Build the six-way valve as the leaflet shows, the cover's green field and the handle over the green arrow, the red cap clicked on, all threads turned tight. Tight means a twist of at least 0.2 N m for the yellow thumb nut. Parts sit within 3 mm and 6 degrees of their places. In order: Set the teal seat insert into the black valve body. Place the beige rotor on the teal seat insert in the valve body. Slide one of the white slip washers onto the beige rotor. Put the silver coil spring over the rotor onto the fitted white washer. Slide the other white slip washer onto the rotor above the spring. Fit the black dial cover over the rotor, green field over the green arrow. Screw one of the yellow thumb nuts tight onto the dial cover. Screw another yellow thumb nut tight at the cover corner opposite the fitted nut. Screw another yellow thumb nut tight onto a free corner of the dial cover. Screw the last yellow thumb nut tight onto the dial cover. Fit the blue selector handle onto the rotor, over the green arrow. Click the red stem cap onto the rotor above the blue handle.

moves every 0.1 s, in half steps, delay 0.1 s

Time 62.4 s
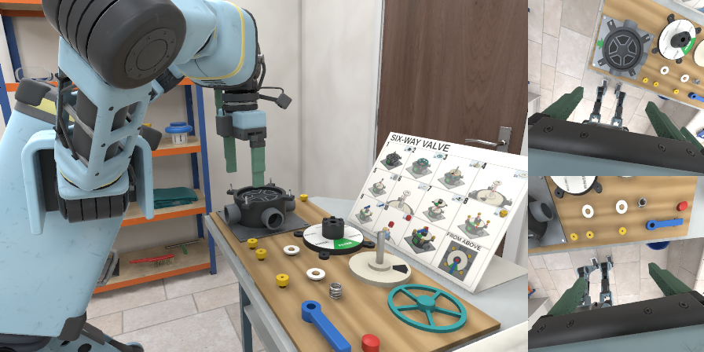C516 R488549412500600499547499412110e465487340 L474527492500600500547500412110e421496543

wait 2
R502498498
R505498495502502500500
R509496491504504498500
R512494486504506498500e488506485
R516492482504508500500e486506484
R518492480504510500500e487510479
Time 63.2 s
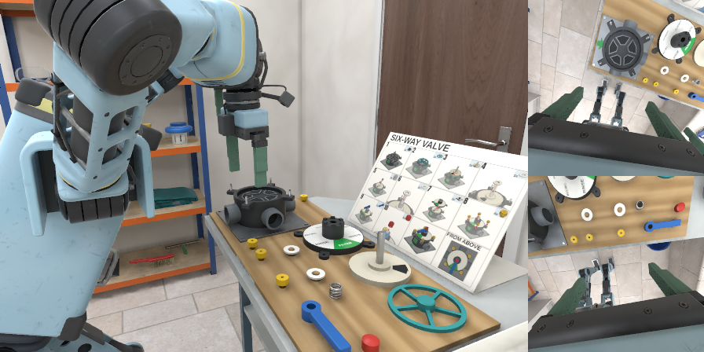C516 R491548410501600502544501410110e463489336 L474527492500600500547500412110e421496543

R519492476506510497500e487514475
R523492471508510497500e482518472
R524492469508512497500e482522470
R524492465510514499500e484528468
R526494463510514499500e484530466
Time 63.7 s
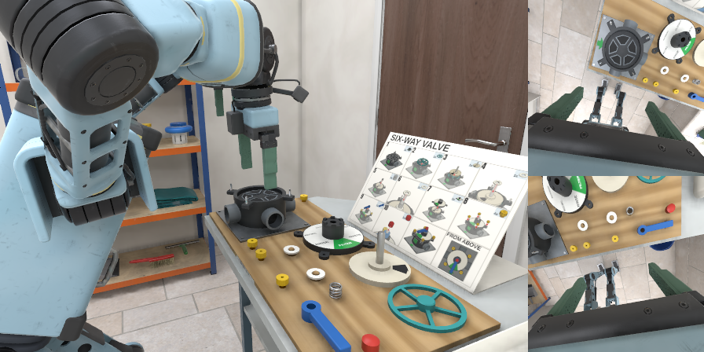C516 R496546403503600508535506407110e459493330 L474527492500600500547500412110e421497543

R527496460510512499500e484532468
R525500461512512499500e484536468
R525502459512514501500e488542467
R525506459512512503500e490546469
R525512461512510503500
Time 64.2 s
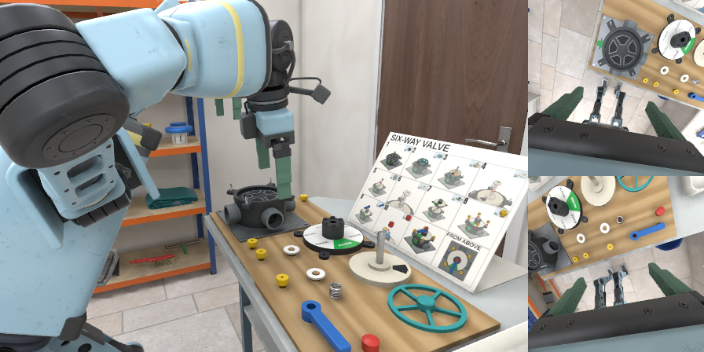C516 R503545391505598520522518404110e455506319 L474527492500600500547500412110e421497543

R524516465512510503500
R524518469513508505500e503552477
R525522473513506505500e508556481
R526528479513506505500e510556485
R524530485511504505500e515558488
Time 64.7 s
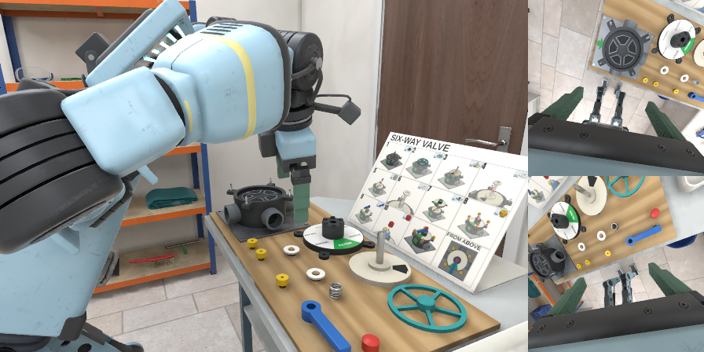C516 R509550383504595531515530406110e455518314 L474527492500600500547500412110e421496543

R523532491509500505500e522554495
R524534497509498507500e526550501
R523532505507496507500e531550504
R524532511505494505500e535544510
R524532517502494504500e538542512
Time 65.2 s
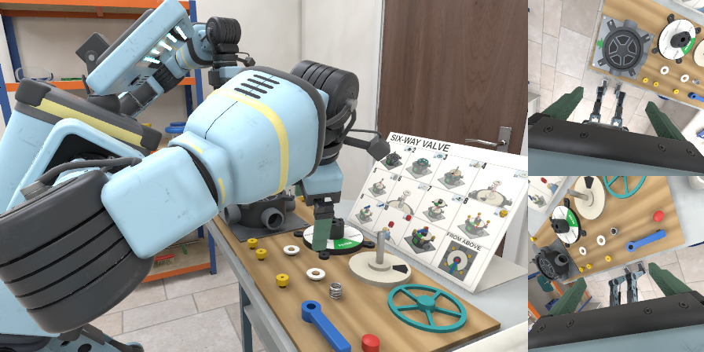C516 R517559382497592540513540409110e463535313 L474527492500600500547500412110e421497543

R523528521500492504500e538532518
R521524526500490504500e541522519
R521524528498490502500e541520525
R522518530494490501500e544516527
R520514530492488501500e542506529 Le500496500
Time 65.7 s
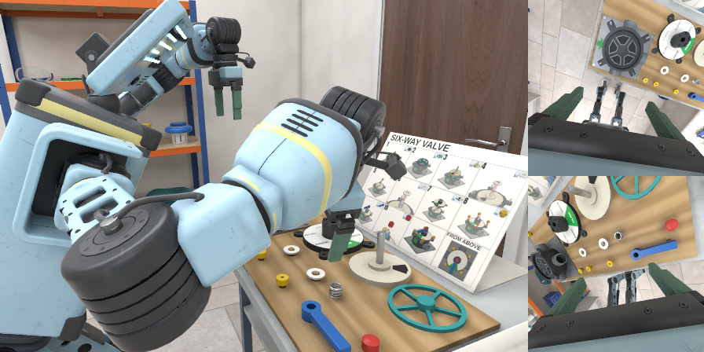C516 R522566388491591540519541411110e472541318 L474527492500600500547500412110e421496543

R522512530492488499500e538496530 Le500498498
R522508530490488497500e540494531
R521502528487490495500e538486532 Le498498498
R521500522487490495500e534484528
R518496518487492495500e527480527 Le498500500
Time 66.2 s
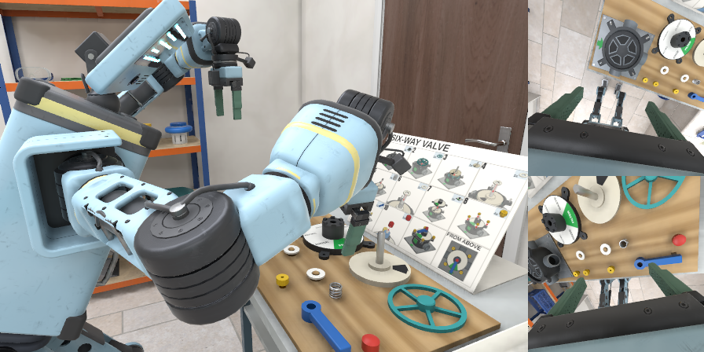C516 R529569396489595529529531410110e484539328 L474527492500600500547500412110e421496543

R518496516485494494500e521476528
R518492512485494494500e521474528
R517490508487494494500e517472524
R517490506487496494500e512476519
R517488504487496494500e513474521
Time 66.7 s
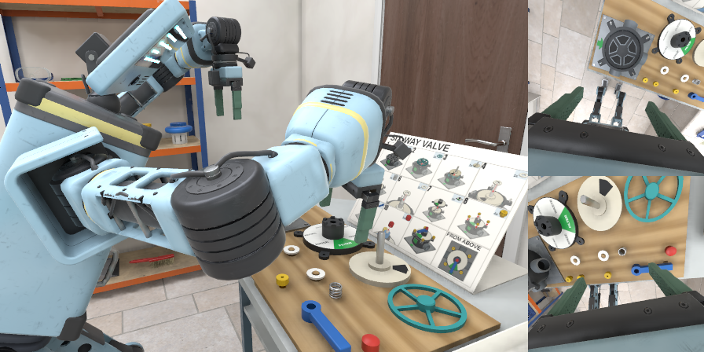C516 R534567399492598516536517408110e490532334 L474527492500600500547500412110e421496543

R514488500487498494500e510474519
R512486499489498493500e506478513
R512488499489498495500e506480513
R510488499491498495500e503478512
R508490497493500495500e501480508
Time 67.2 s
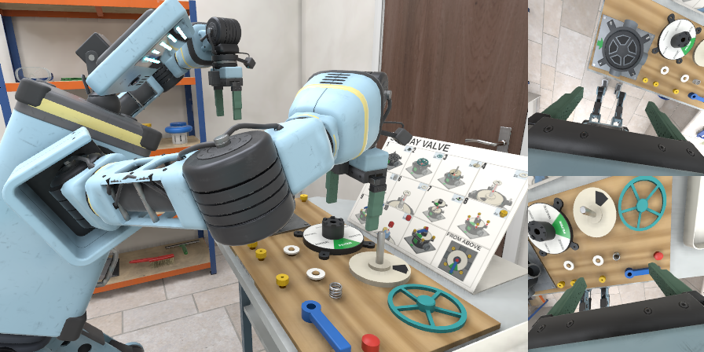C516 R537563399497600504539505408110e492526338 L474527492500600500547500412110e421496543

R508492497494500497500
R506494497496500498500
R502496500498500498500
R500498500
hold
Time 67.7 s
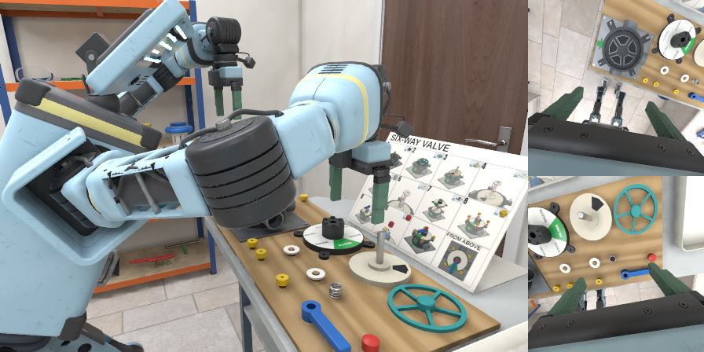C516 R539561399500600500539500408110e492524339 L474527492500600500547500412110e421496543

hold
R522520495500500500460 L497500529
R543540489500500500460 L495500559
R561560485500500500460 L494500587
R574570481500500500460e519514522 L492500602
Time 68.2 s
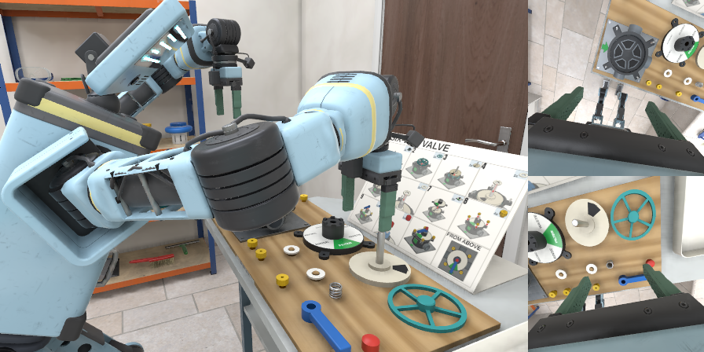C516 R547569396500600500539500408077e494527341 L473527503500600500547500412110e417498549

R580574478500500500473e522512530 L487500608
R580574480 L481500607
R578576478 L473500606
R574576479 L468500605
R555570485 L464500603e445518541
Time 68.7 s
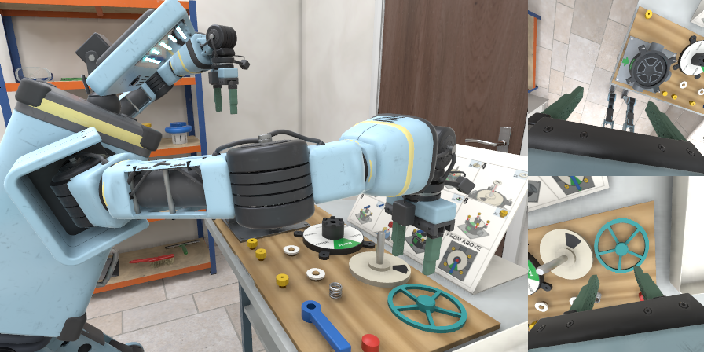C516 R568590390499600500540501408050e501532352 L468527533500600499547499412110e404505563

R533560492 L458500600e442516537
R516534496 L450500599e440516536
L449500593e439508528
R500500500 L455498578e446502519
L465500559e459500511
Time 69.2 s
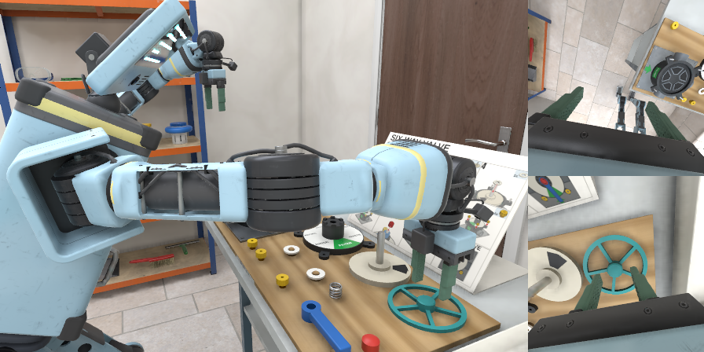C516 R572598390499600500540501408050e503536356 L457527557501600499547499412110e391508571

L482500530
L495500509
hold
hold
R498516502
R496532502
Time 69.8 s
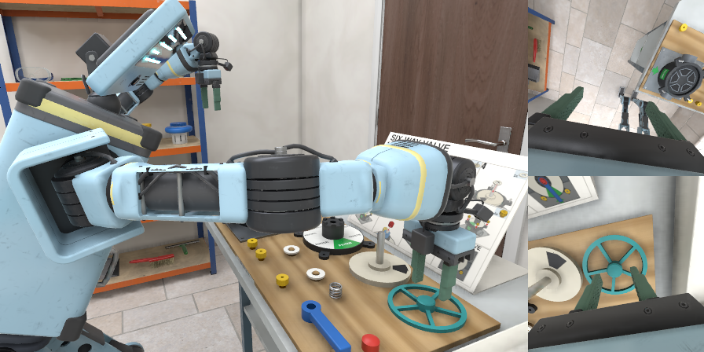C516 R572598389500600500540500408050e503536355 L453527563500600500547500412110e385508573

R496538500
R496534500
R496522502
hold
hold
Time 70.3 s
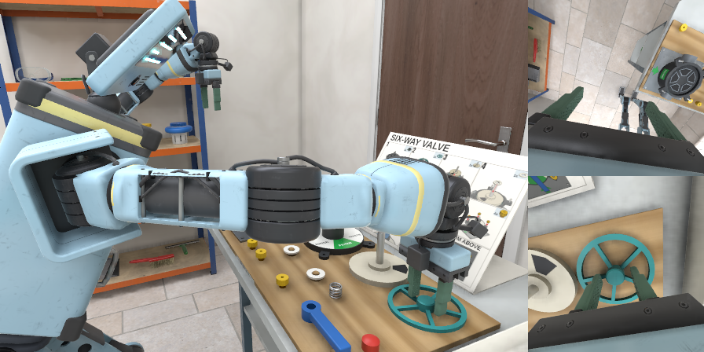C516 R571606390500600500540500408050e503539355 L453527563500600500547500412110e385508573

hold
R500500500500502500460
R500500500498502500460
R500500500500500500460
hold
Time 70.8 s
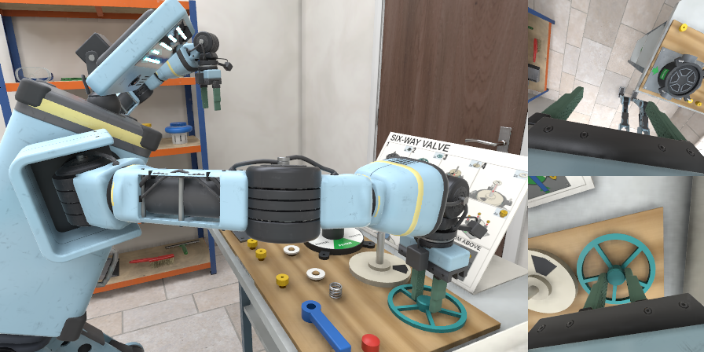C516 R571606390500600500539500408031e503539355 L453527563500600500547500412110e385508573

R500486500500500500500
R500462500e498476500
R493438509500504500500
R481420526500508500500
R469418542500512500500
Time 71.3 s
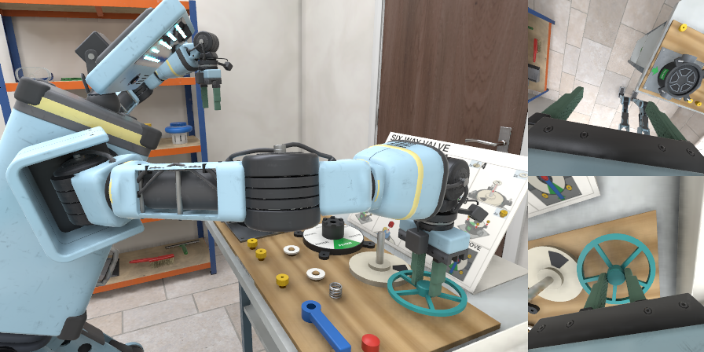C516 R570597391500600500537500407030e503535355 L453527563500600500547500412110e385507573

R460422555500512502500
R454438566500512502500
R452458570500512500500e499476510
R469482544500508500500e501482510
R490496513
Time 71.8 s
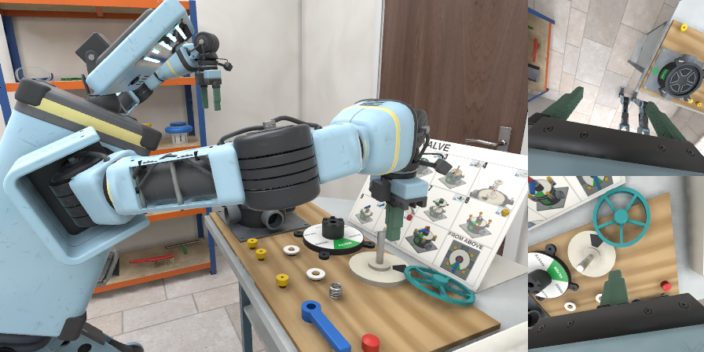C516 R559580408500600500526500403000e502527355 L453527563500600500547500412110e385508573

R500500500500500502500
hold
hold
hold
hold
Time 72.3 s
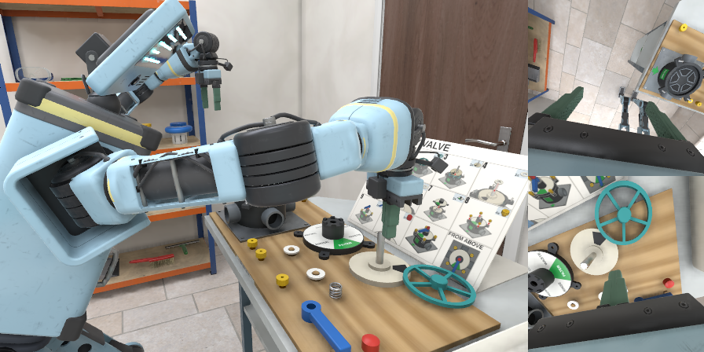C516 R559580408500600500526500403000e502526356 L453527563500600500547500412110e385508573

R500500500
hold
R500496500500500500540
R502476500500500500540
R512468499500500500540
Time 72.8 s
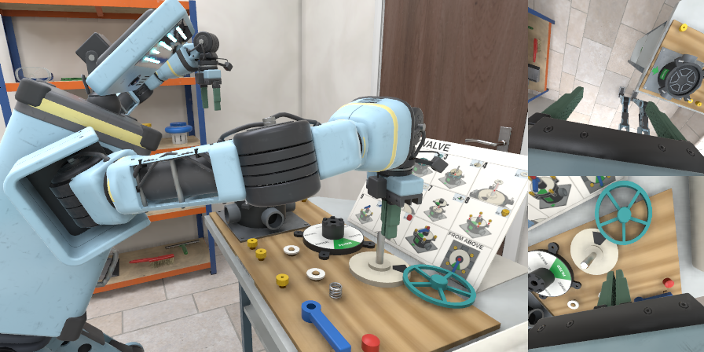C516 R559578408500600500526500403017e502526356 L453527563500600500547500412110e385508573

R538498495500500500533
R565536490
R575556489
R571558489500500498500
R563556490
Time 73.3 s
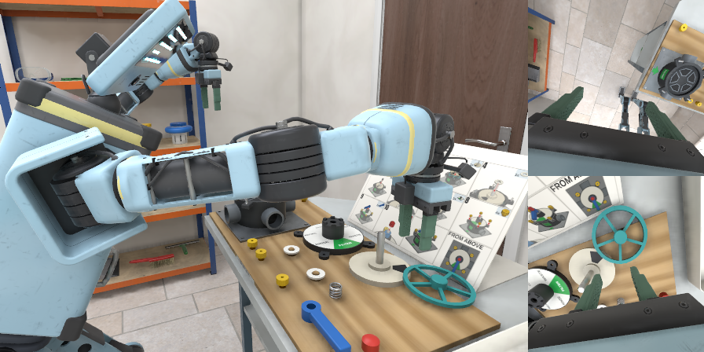C516 R574586406499600500526500403050e507531368 L453527563500600500547500412110e385508573

R557554491
R546552494
R532550496500500498500
R516536496
R506516497
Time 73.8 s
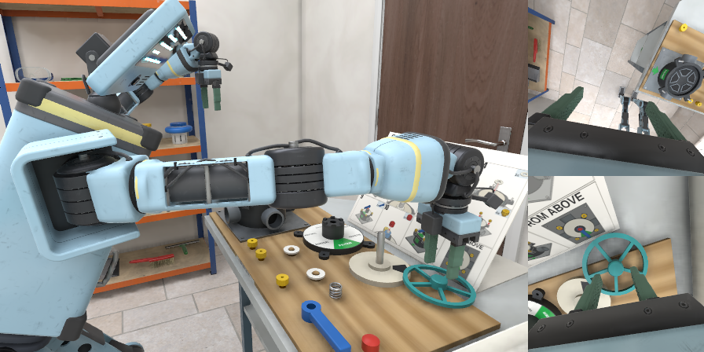C516 R584598404499600500526500403050e510539383 L453527563500600500547500412110e385508573

hold
hold
R500502502
R500510502504500502500
R498520502508500501500
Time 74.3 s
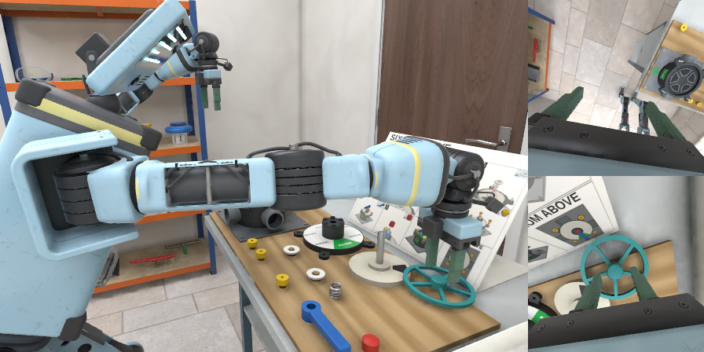C516 R585600404499600501526501403050e510541384 L453527563500600500547500412110e385508573

R498524502510500503500
R498522502510500503500
R498516504506500501500
hold
R500500500
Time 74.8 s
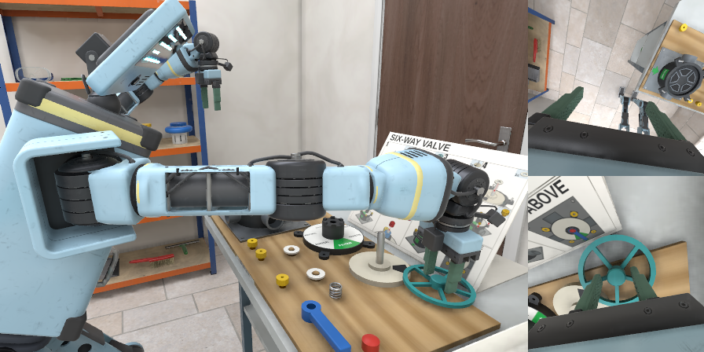C516 R584605405498600508526508404050e510544383 L453527563500600500547500412110e385508573

hold
R500500500500500500460
R500500500500500500460
R500500500500500500460
R500500500500500500468
R500496500
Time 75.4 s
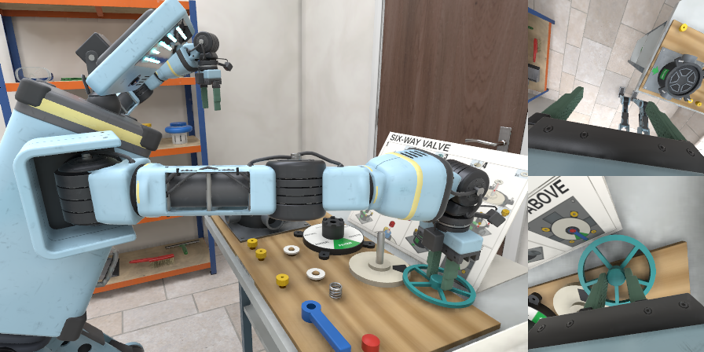C516 R584605405498600508526508404030e510544383 L453527563500600500547500412110e385508573

R500476500
R498450502500502500500
R489424509500506500500e500452480
R478412521498510500500e494442470
R464416535498512500500e491442463
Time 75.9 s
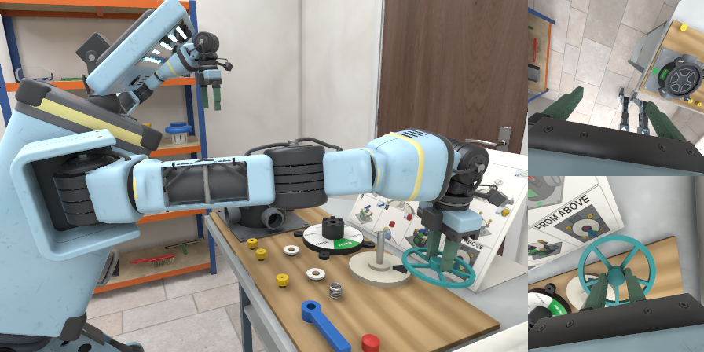C516 R582589407499600507522507403030e509535379 L453527563500600500547500412110e385508573

R450432550498512500500
R439454564500514500500
R434476570500514502500
R430488573498512502500
R429492575498512502500e496482500
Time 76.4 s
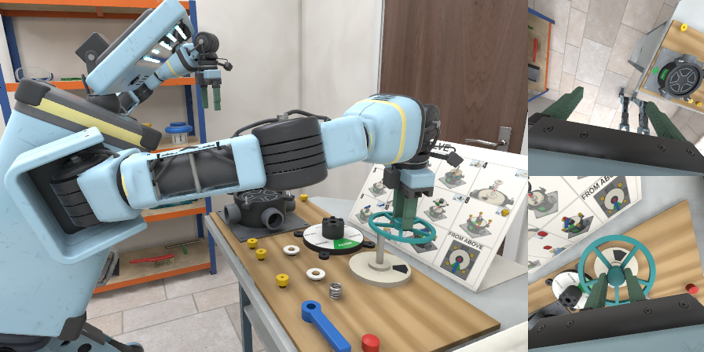C516 R566578424500600506510506401030e507526371 L453527563500600500547500412110e385508573

R429496575500512502500e497482506
R429494575500512502500e497484512
R429496575498512500500e501488522
R431494575498512500500e502486530
R431496575498512502500e501484538
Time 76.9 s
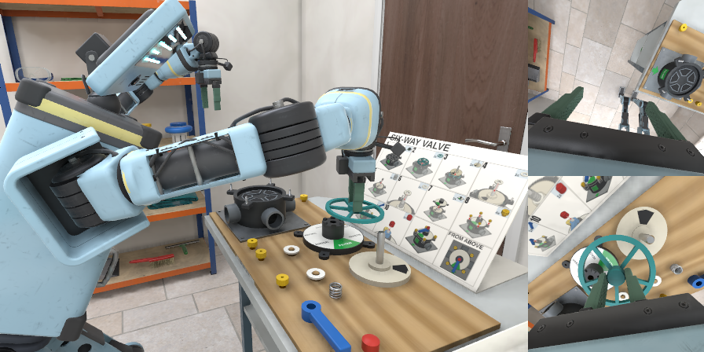C516 R548577443501600504499504400030e507523374 L453527563500600500547500412110e385508573

R431494575500512502500e499482538
R428496573498512500500e500486546
R429494575498514500500e498486553
R429496575498514502500e495484557
R429494575500512502500e493484559
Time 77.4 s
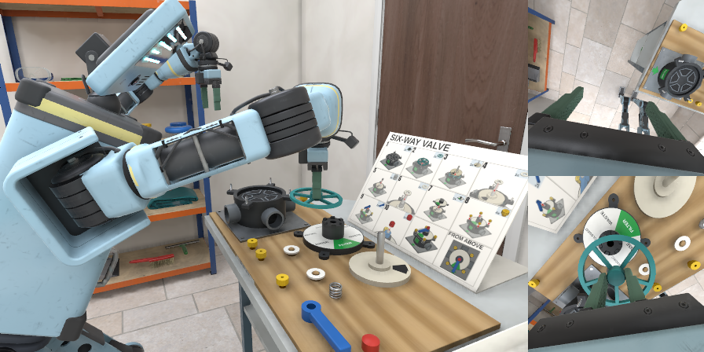C516 R529576464501600503487503401030e506518386 L453527563500600500547500412110e385508573

R430496573498512500500e489484562
R430496573498512500500e486484564
R430496573498512500500
R431494575500512502500
R429494575500512502500
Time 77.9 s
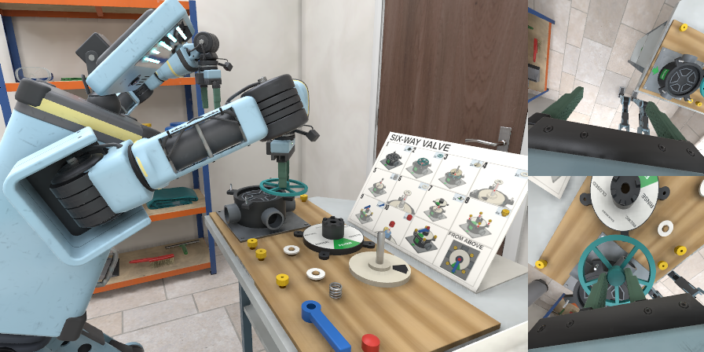C516 R508574486500600501474501403030e502514409 L453527563500600500547500412110e385508573

R430496571498510500500e471492574
R443502559498510500500e471492562
R459508545500510500500
R479506523
hold
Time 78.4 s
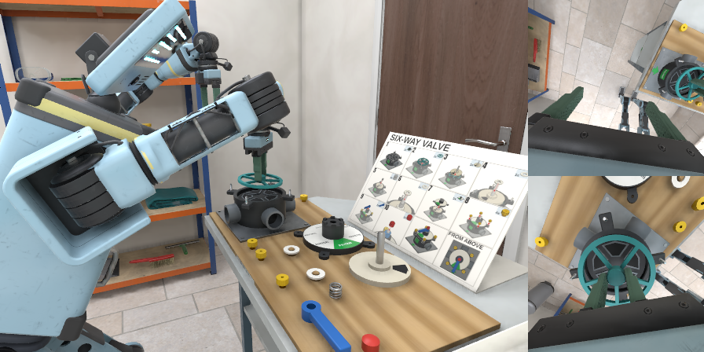C516 R494575501500600500466500406030e496513423 L453527563500600500547500412110e385508573

hold
hold
R502524500497500492500
R502546498496500486500
R500548498499498488500
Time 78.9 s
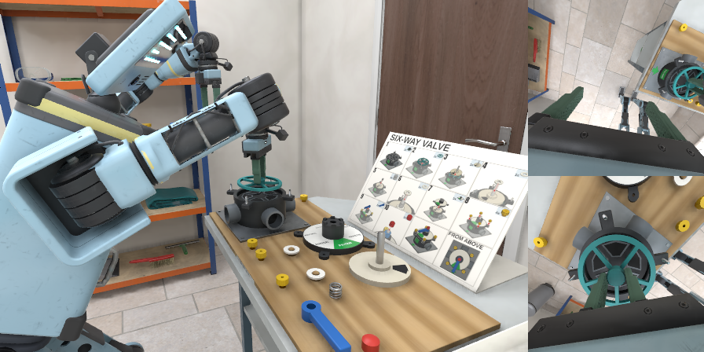C516 R494579500504600499466500406030e496514424 L453527563500600500547500412110e385508573

R500538500
R500530500500500498500
R500522500
R500512500
hold
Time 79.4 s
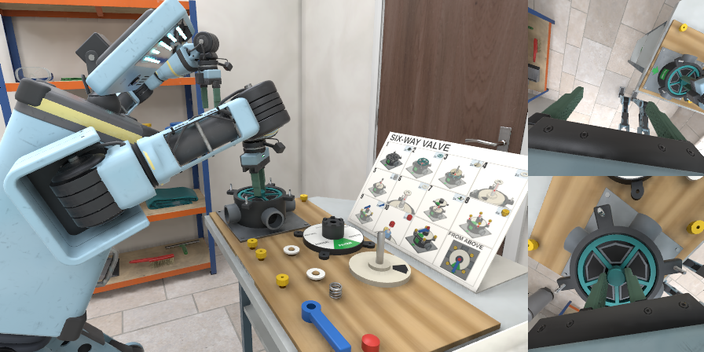C516 R494587500508600499467502406030e497517425 L453527563500600500547500412110e385508573

hold
R502502500500500500511
hold
hold
R500500498
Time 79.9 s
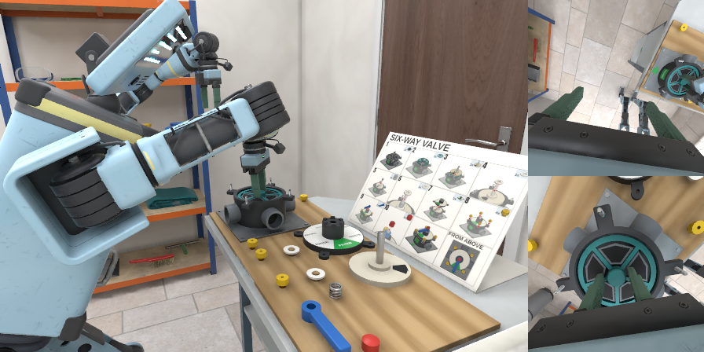C516 R495588500508600498466501406041e497517425 L453527563500600500547500412110e385508573

R500496498
R503476496500504500500e495480493
R511456489500508500500
R534460462500512502500
R556478433500516502500
